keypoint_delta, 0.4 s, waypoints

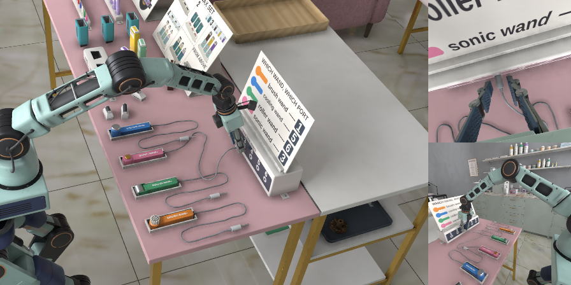R 234 1403 1464, 32 94 13, 39 -1 -92, 36. Base. Camera 1465, 8 69 72, 99 -11 0

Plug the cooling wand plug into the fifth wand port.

R491485499499500504502500496 B500500500
